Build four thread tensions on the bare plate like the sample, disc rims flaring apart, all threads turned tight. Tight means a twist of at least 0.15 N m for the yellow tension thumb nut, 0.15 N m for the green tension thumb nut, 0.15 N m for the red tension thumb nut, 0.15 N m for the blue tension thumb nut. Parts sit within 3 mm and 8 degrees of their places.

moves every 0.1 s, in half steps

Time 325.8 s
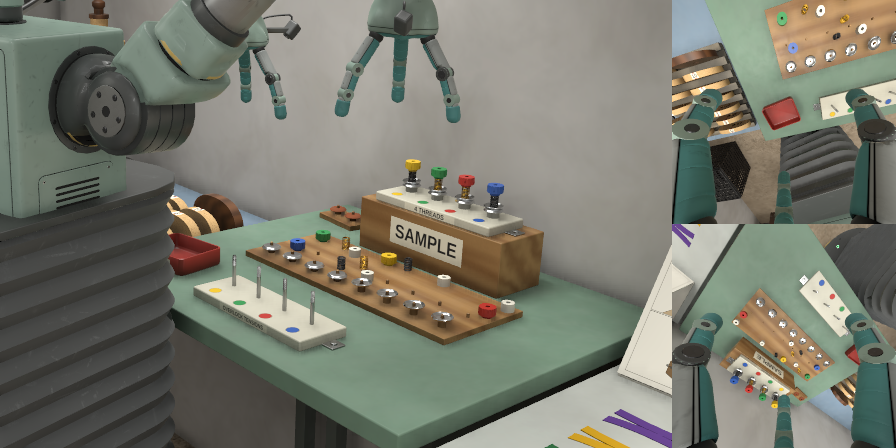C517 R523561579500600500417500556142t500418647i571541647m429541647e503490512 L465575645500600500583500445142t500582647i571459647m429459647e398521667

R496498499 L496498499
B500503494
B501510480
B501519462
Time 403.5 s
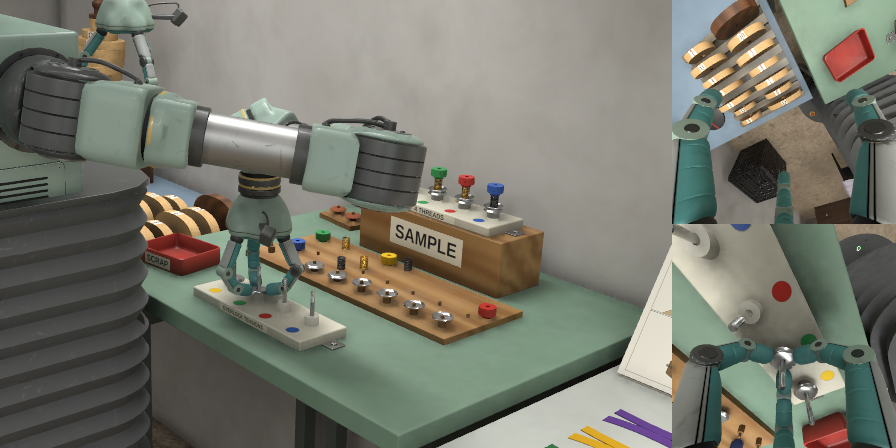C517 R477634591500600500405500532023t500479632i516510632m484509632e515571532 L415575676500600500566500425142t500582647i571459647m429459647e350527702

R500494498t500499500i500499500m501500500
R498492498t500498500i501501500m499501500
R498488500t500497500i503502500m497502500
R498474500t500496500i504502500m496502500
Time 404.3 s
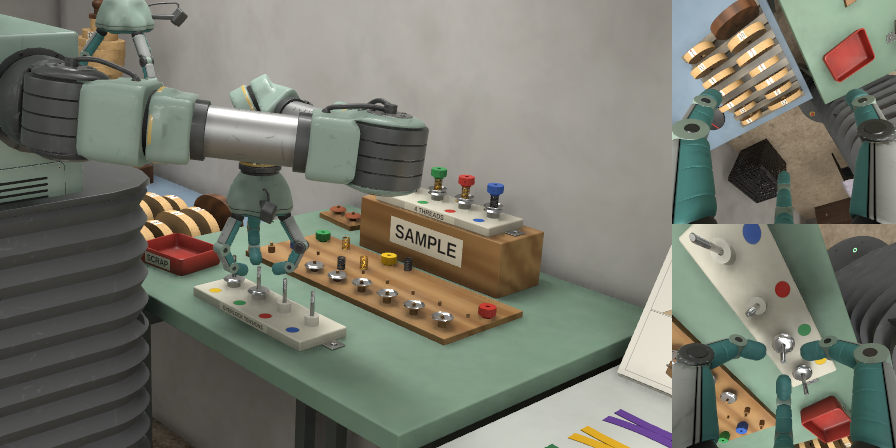C517 R477624591500600500405500532042t500470632i525514632m475514632e516566532 L414575675500600500566500425142t500582647i571459647m429459647e350527702

R539458566500496500500t500500501
R556478594500494500500
R562492607500492500500
R563504611500492500500
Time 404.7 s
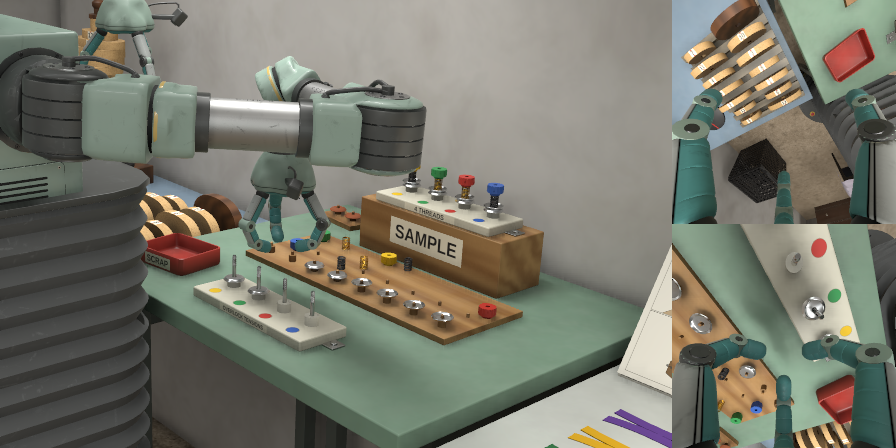C517 R486621606499600499404500529043t500470633i526515632m475514632e516562541 L415575676500600500566500425142t500582647i571459647m429459647e350527702

R563512609500492498500
R560526603502492498500
R554540591502492498500
R537542564
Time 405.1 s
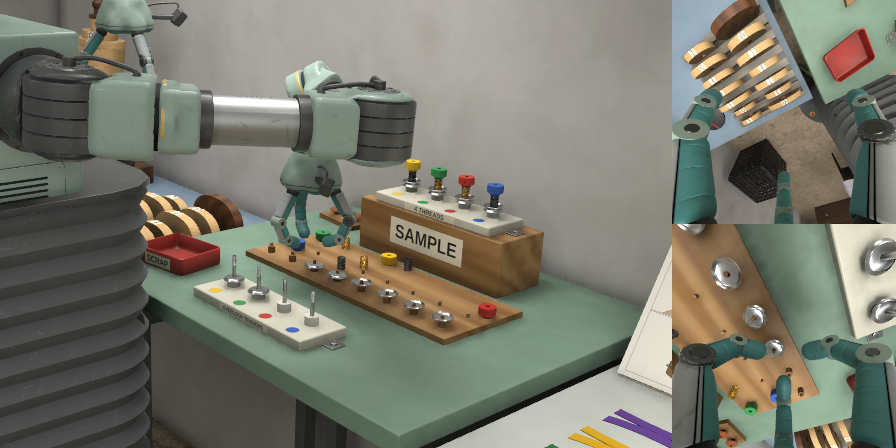C517 R496626623499600499403500524043t500470633i526515632m475514632e514563554 L414575676500600500566500425142t500582647i571459647m429459647e350527702

R520534532
R506520511
R500508500
hold
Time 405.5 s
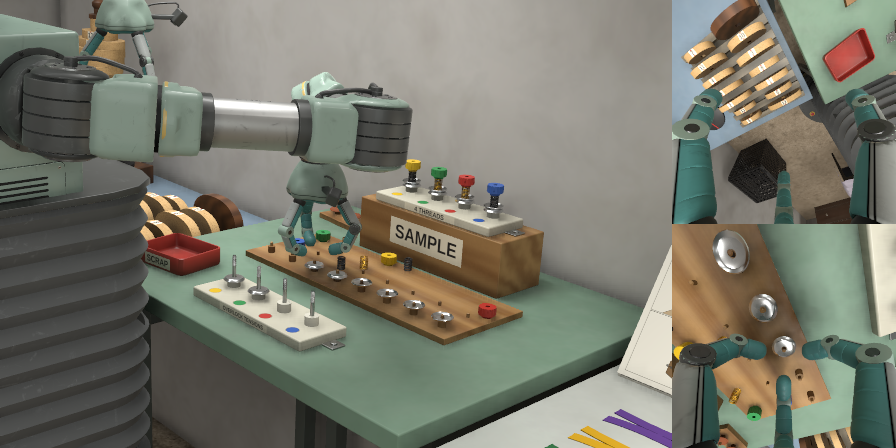C517 R497630626500600500403500524043t500470633i526515632m475514632e513566557 L414575676500600500566500425142t500582647i571459647m429459647e350527702

hold
hold
R500514498
R500530498
R498538498
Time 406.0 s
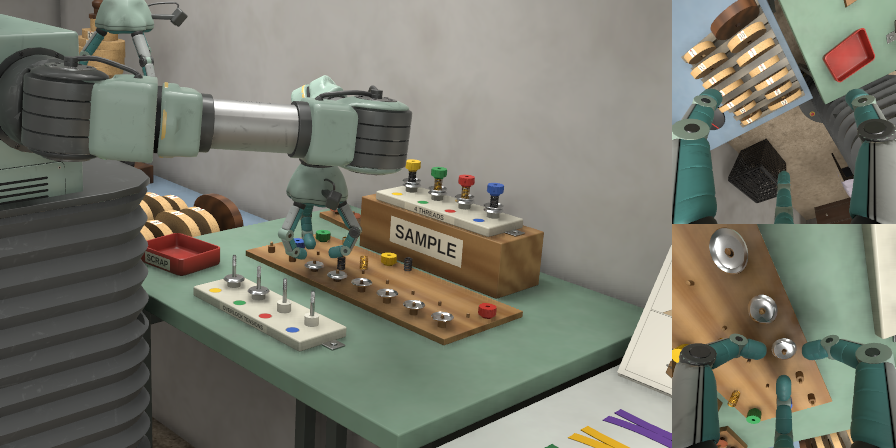C517 R497632626500600500403500524043t500470633i526515632m475514632e513567557 L414575676500600500566500425142t500582647i571459647m429459647e350527702

R498532498
R498518498
hold
hold
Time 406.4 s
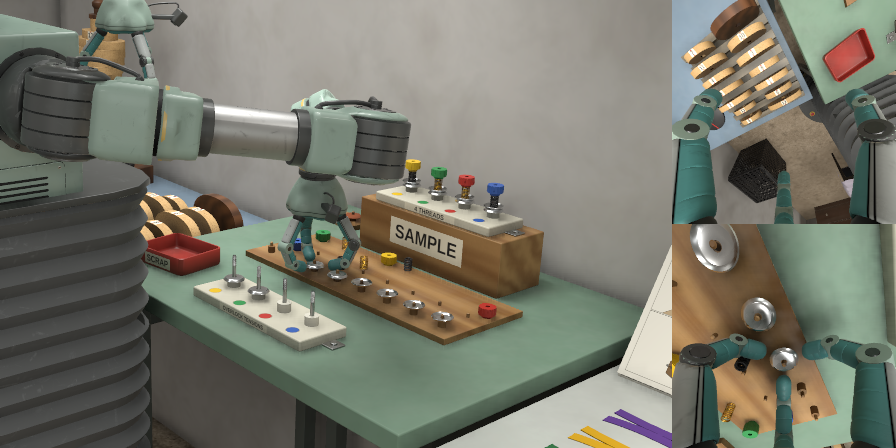C517 R497636626500600500403500524043t500470633i526515632m475514632e513570557 L414575676500600500566500425142t500582647i571459647m429459647e350527702

hold
Rt500505500i497498501m503498501
Rt500506500i496498501m504498501
Ri496498500m504498500
Rt500504500i495497500m505497500
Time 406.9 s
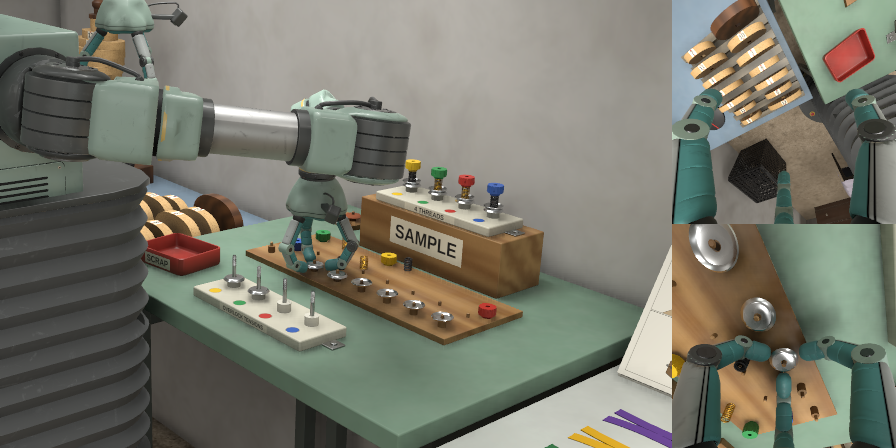C517 R497636626500600500403500524036t500475633i523513633m477513633e513570557 L414575676500600500566500425142t500582647i571459647m429459647e350527702

Ri495497500m505497500
Rt500503500m505497500
Rt500503500i495497500m505497500
Rt500500499i498499499m502499499
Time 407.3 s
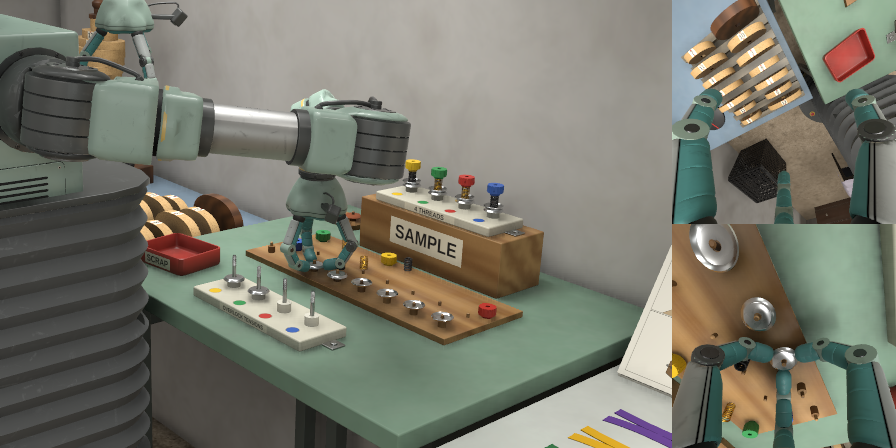C517 R497636626500600500403500524026t500479633i519511634m482510634e513570557 L414575676500600500566500425142t500582647i571459647m429459647e350527702

Rt500502497i495497496m505498496
hold
Rt500503499i495497498m505498498
R500492498
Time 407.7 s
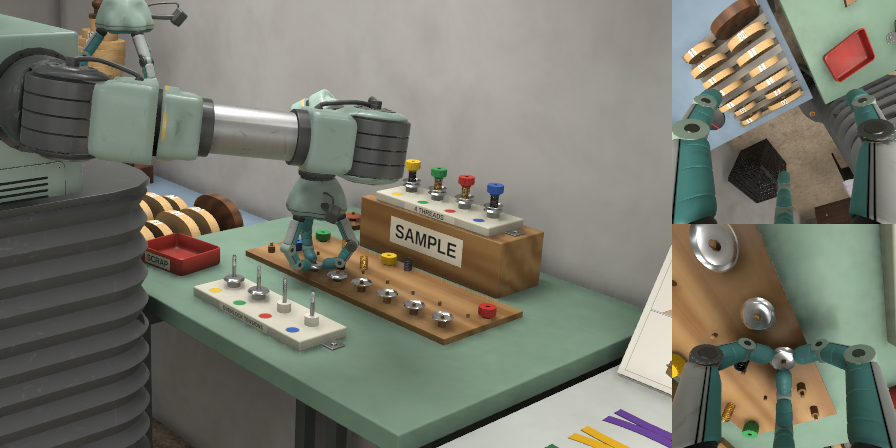C517 R497636626500600500403500524024t500479632i517510632m484509632e513570557 L414575676500600500566500425142t500582647i571459647m429459647e350527702

R500484498
R500470498m504497498
R499454494
R495434475500502500500
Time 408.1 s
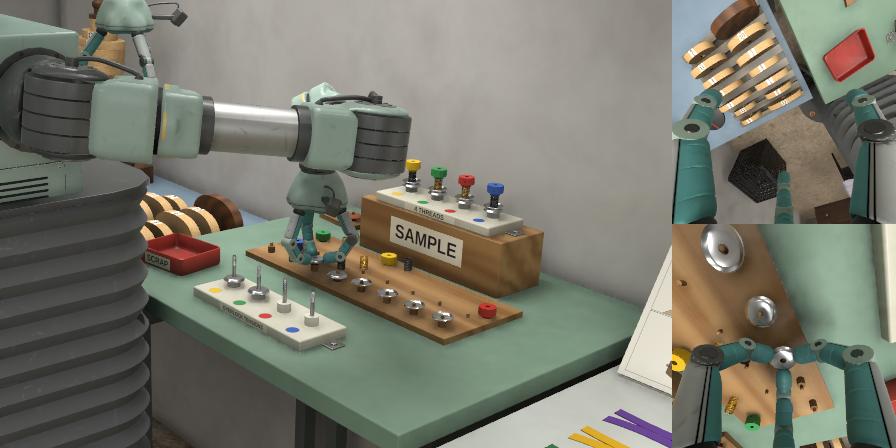C517 R497632626500600500403500524023t500479632i517510633m484509633e513568557 L414575676500600500566500425142t500582647i571459647m429459647e350527702

R487422449500504500500
R480426419500506500500
R475440396500506500500
R473460381500506500500
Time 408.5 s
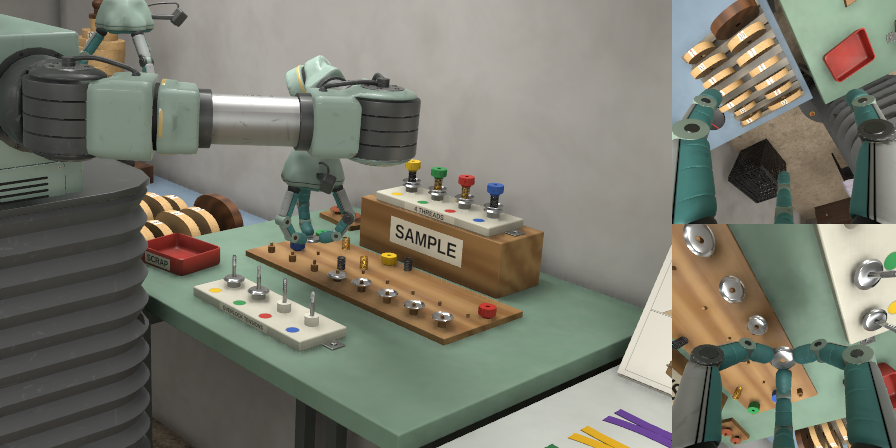C517 R495621615500600500404500526023t500479632i517510633m484509633e515561547 L414575676500600500566500425142t500582647i571459647m429459647e350527702

R472474377500506500500e507482396
R470486375
R470494375498506502500
R470508375498506502500
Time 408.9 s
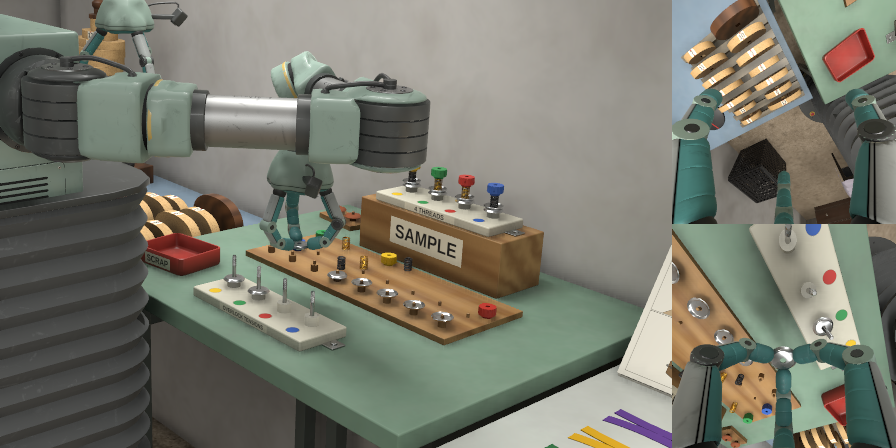C517 R491618595501600501404500529023t500479633i517510633m484509633e516559529 L415575675500600500566500425142t500582647i571459647m429459647e350527702

R471520383498506502500
R479526417
R488524455500502500500
R495516485i497496497
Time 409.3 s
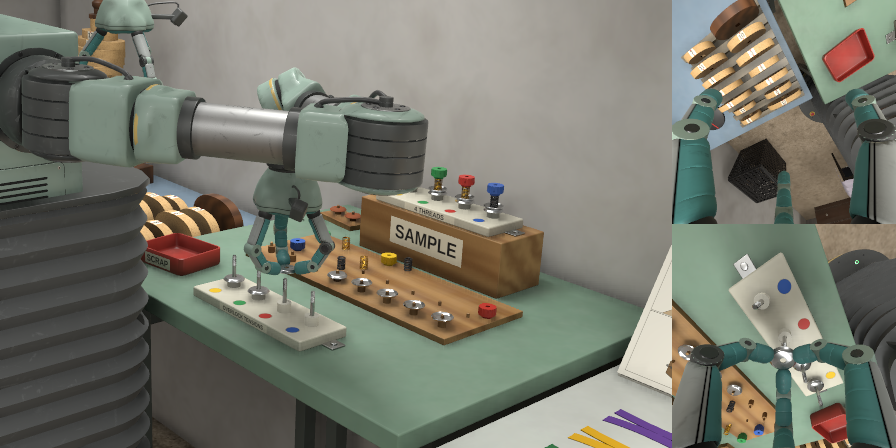C517 R487621580500600500405500532023t500479633i517510633m484509633e514561515 L414575675500600500566500425142t500582647i571459647m429459647e350527702

hold
hold
hold
hold
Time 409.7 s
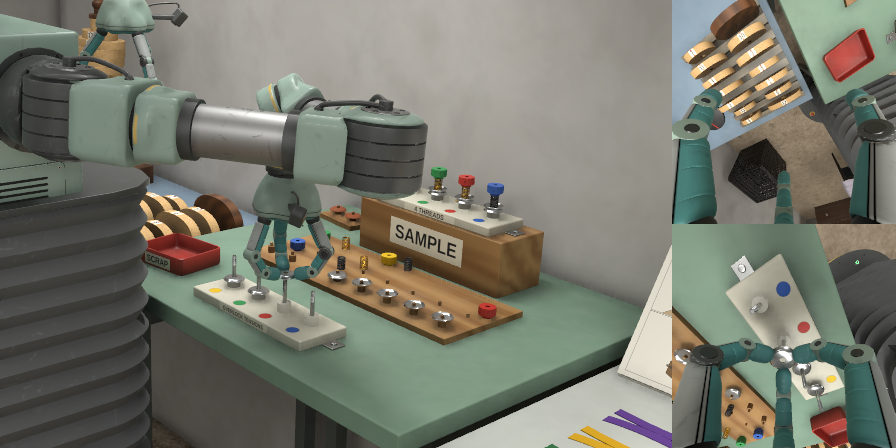C517 R487623579500600500405500532023t500479633i517509632m484509633e514562514 L415575675500600500566500425142t500582647i571459647m429459647e350527702

R496502499
R496508501
R496514501
R498516500
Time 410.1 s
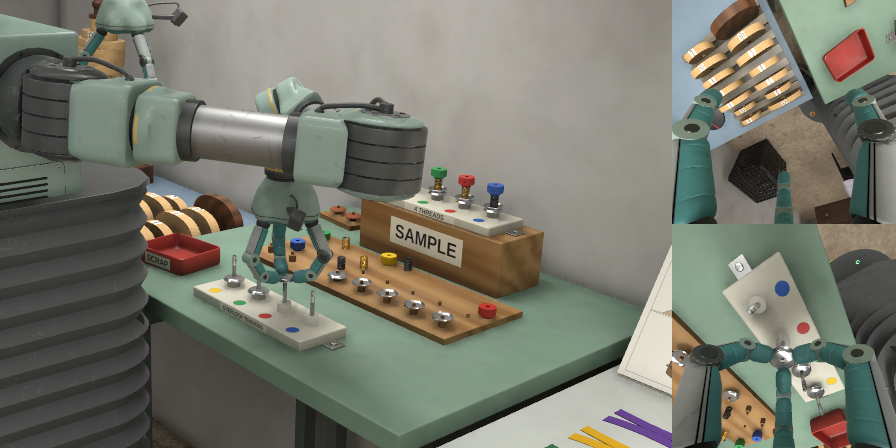C517 R487625580500600500405500532023t500479633i517509632m484509633e514563515 L415575675500600500566500425142t500582647i571459647m429459647e350527702

hold
hold
hold
hold
R497508504486500497500t500504498m503497498
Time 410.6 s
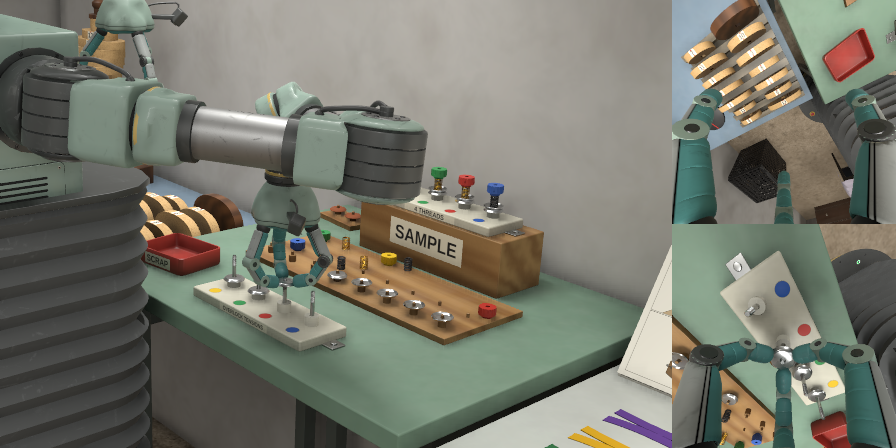C517 R487626579500600500405500532023t500479633i517509632m484509633e514564515 L415575675500600500566500425142t500582647i571459647m429459647e350527702

R497518506474500495500
R497518506476500496500
R498514502
R498506498
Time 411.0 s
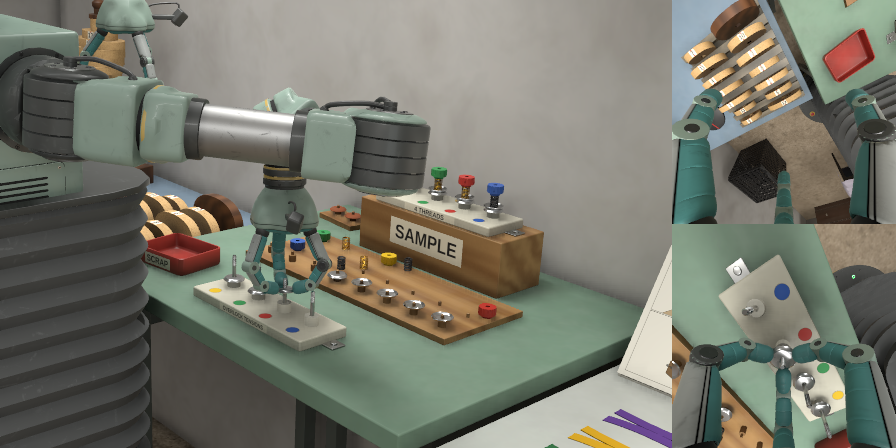C517 R487629580502599488405506532023t500479633i517509632m484508632e515564523 L415575676500600500566500425142t500582647i571459647m429459647e351527702

R499502494498500498500
R499502494
R498502498
R498502500
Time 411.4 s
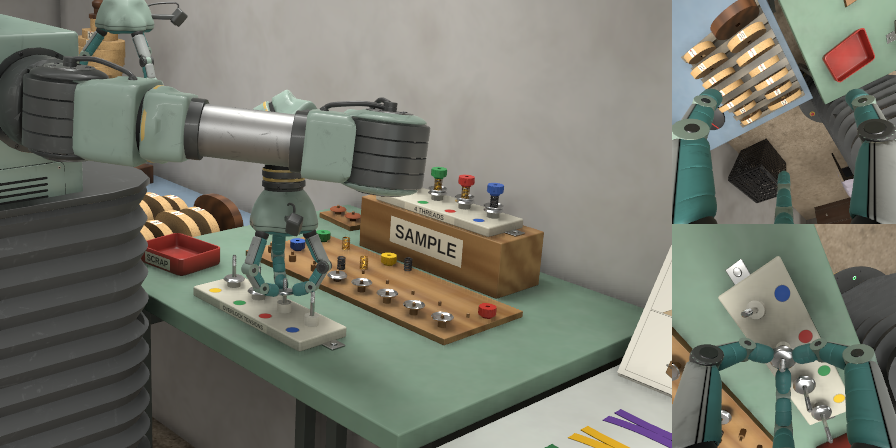C517 R487630579503599488405507532023t500479632i517509632m484508633e515564523 L414575676500600500566500425142t500582647i571459647m429459647e350527702

hold
hold
hold
R498508498514500503500
R498516498526500505500
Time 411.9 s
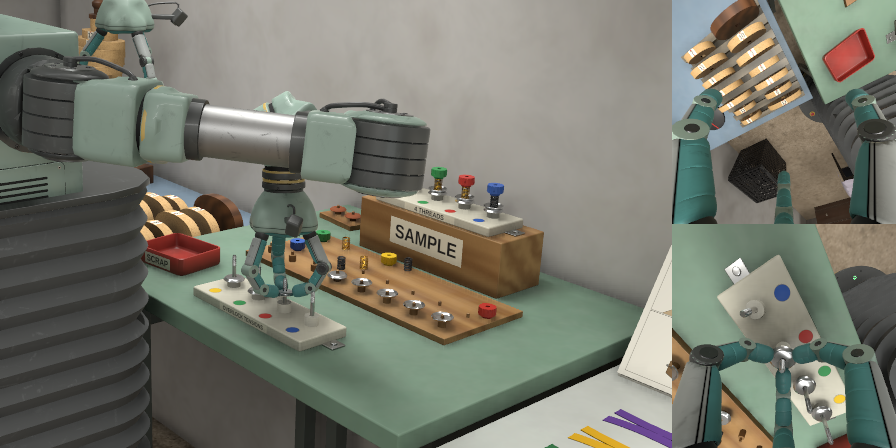C517 R487630580503599489405506532023t500479632i517509632m484508633e515565523 L415575676500600500566500425142t500582647i571459647m429459647e350527702

R499520496526500505500
R499516496
R498510498
hold
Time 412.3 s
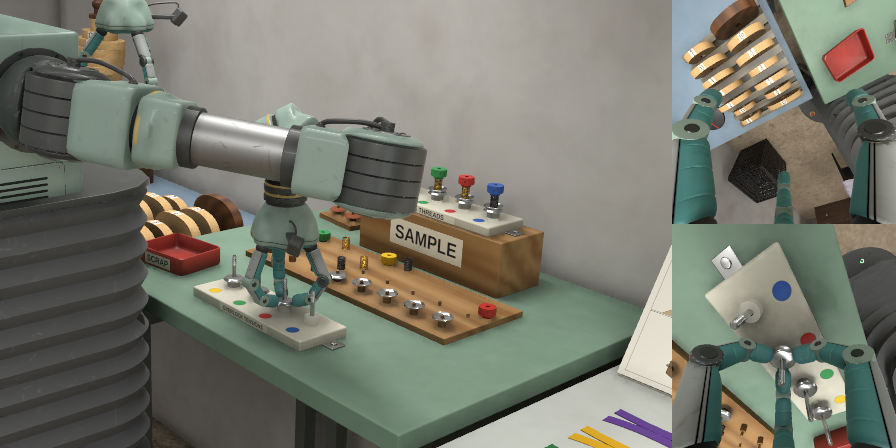C517 R487633580500600500405500532023t500479633i517509632m484508633e513568515 L415575675500600500566500425142t500582647i571459647m429459647e350527702

hold
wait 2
R498496500t500502499i499499499m501498499
Rt500499500i500499500m501500500
R498492500t500498500i501501500m499501500
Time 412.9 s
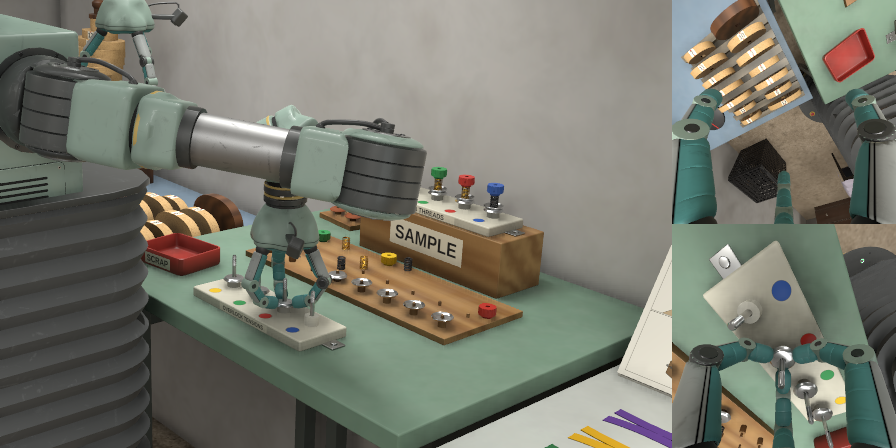C517 R487634580500600500405500532023t500479633i517509632m484508633e513568515 L415575675500600500566500425142t500582647i571459647m429459647e350527702

R500488500t500497500i503502500m497502500
R500474498t500496500i504503500m496502500
R500458498t500493500i507505500m491505500
R498444500t500495500i506504500m493505500
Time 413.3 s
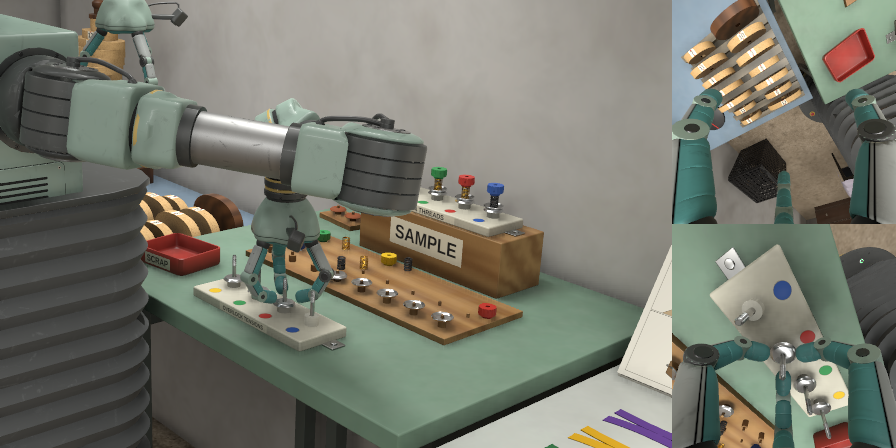C517 R487631580500600500405500532034t500473633i521512632m479511633e513567515 L415575675500600500566500425142t500582647i571459647m429459647e350527702

R501436504
R516444533500498500500
R536458568500496500500
R551478597500494502500
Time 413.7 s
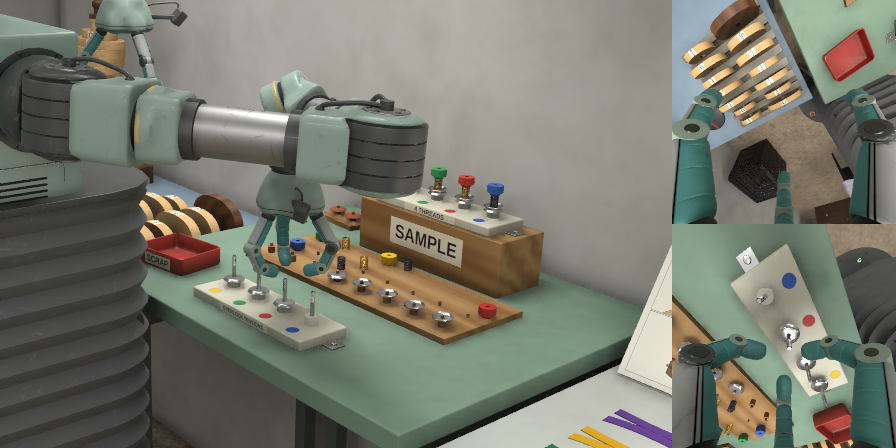C517 R489622584500600500405500531043t500470633i525514632m475515633e514562518 L414575675500600500566500425142t500582647i571459647m429459647e350527702

R559492611500492500500
R561504613500492500500e508494601
R561512611500492498500e504496600
R558528606500492498500
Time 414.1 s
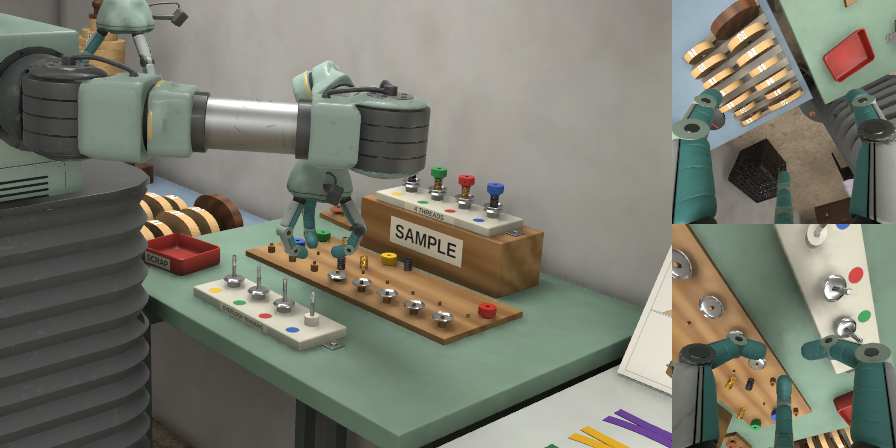C517 R499622602499600500404500527043t500470633i525514632m475515633e516561534 L415575676500600500566500425142t500582647i571459647m429459647e351526702

R552542595500492498500
R535542565
R518532534
R506518509
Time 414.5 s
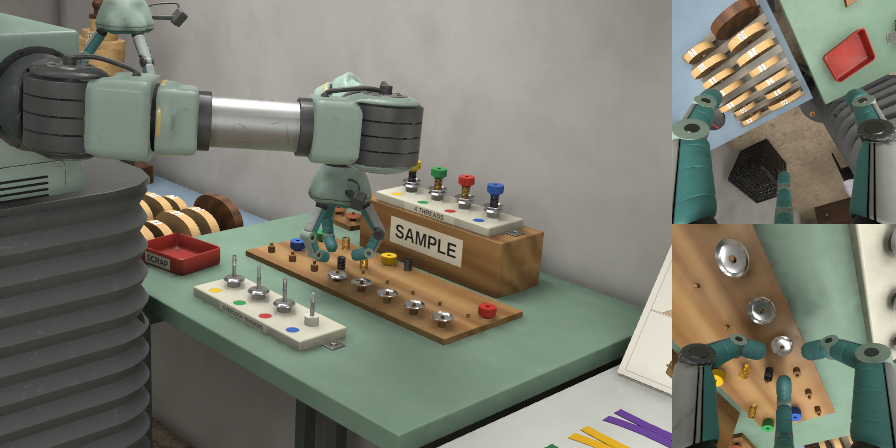C517 R506628615500600499403500524043t500470633i525514632m475515633e515563546 L415575676500600500566500425142t500582647i571459647m429459647e350527702

R500508500
hold
hold
hold
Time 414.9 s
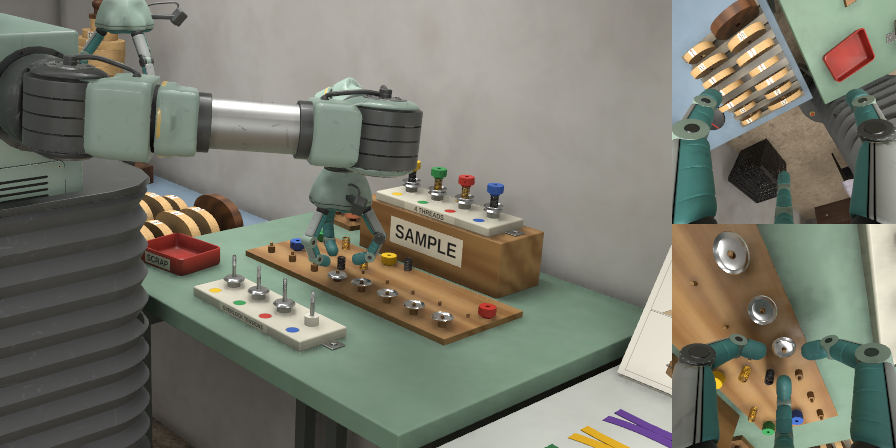C517 R506630615500600500403500524043t500470633i525514632m475515633e515564546 L414575675500600500566500425142t500582647i571459647m429459647e350527702

R498516500
R498532500
R498538500 L498498498
R498532498
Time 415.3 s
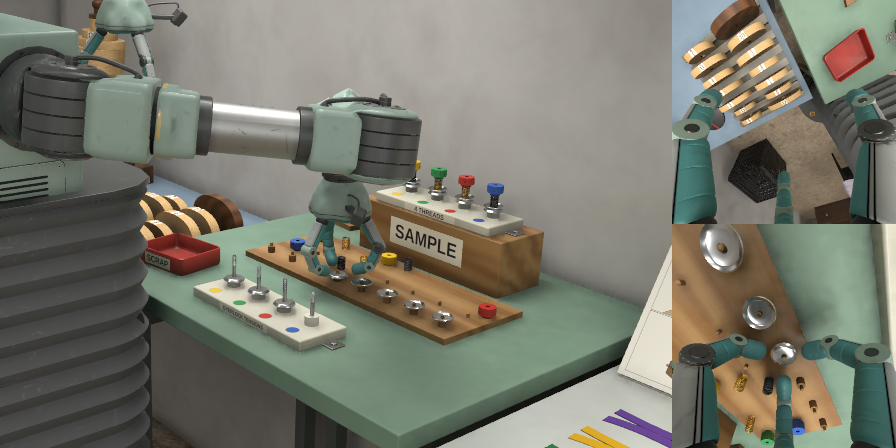C517 R506634615500600500403500524043t500470633i525514632m475515633e515567546 L414575676500600500566500425142t500582647i571459647m429459647e350527702

hold
hold
hold
hold
Rt500506500i497498500m504498500
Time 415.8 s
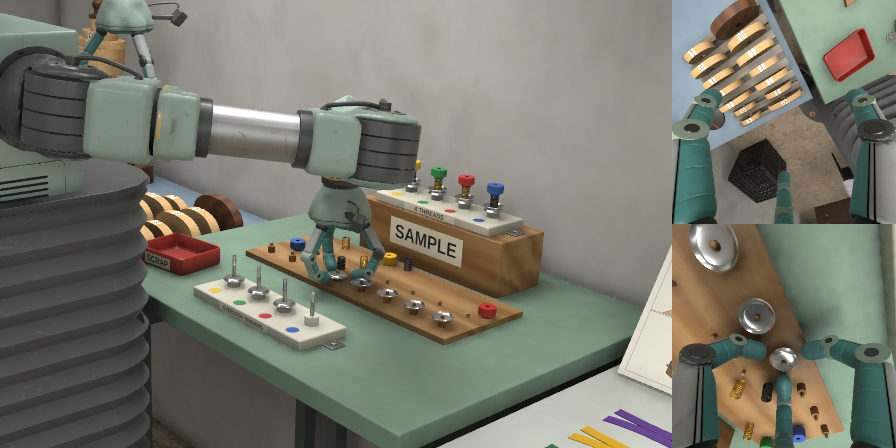C517 R506636615500600500403500524043t500471633i525514632m475515633e515568546 L414575676500600500566500425142t500582647i571459647m429459647e350527702

Ri496498500
Rt500505500i496498500m504497500
Rt500503500i496498500m504497500
Rt500503500i496498500m504497500
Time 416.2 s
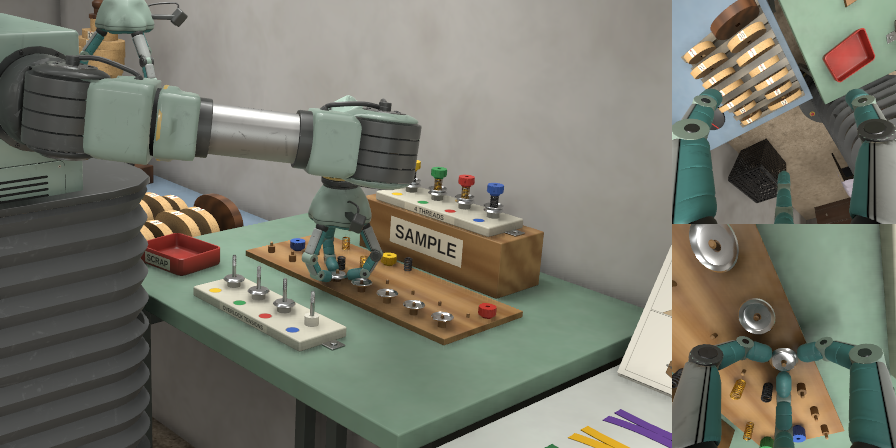C517 R506636615500600500403500524031t500477633i520512632m480511633e515568546 L414575676500600500566500425142t500582647i571459647m429459647e350527702

Ri496498500m505498500
Rt500503500i496498500m505498500
Rt500499500i500499500m501500500
Rt500501498i497498498m503498497
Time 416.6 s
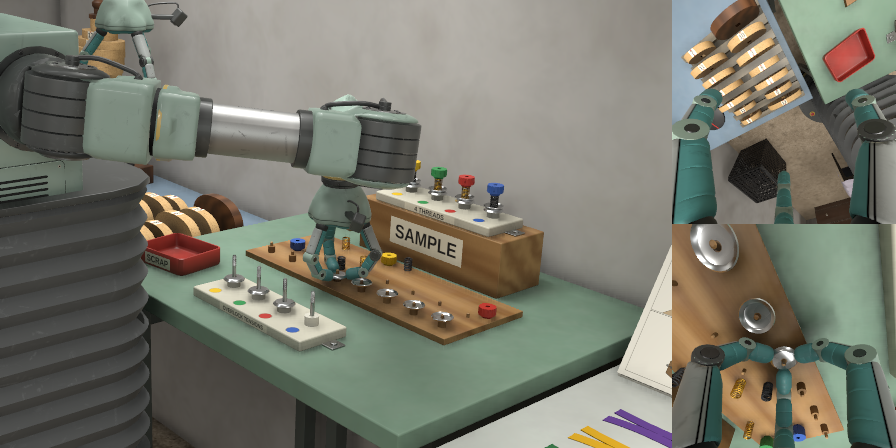C517 R506636615500600500403500524026t500479633i518510633m483510633e515568546 L414575676500600500566500425142t500582647i571459647m429459647e350527702

Rt500502498i496498497m504498497
Rt500503499i495498498m505497498
R498492500t500503499
R498484500
